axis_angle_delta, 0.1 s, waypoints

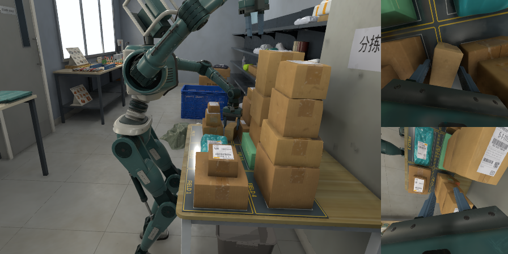R 488 -181 1336, 18 4 -98, 87 46 18, 44. L 478 207 799, 0 0 -100, -92 38 0, 68. Base. Camera 281 -1242 1307, -4 94 -34, 100 5 3

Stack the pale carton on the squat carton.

right position: 0.0 0.0 0.0; rotation: 0.14 0.45 0.88 0.6
left position: 0.0 0.0 0.0; gripper: 2.6
base: 0.0 0.0 0.1
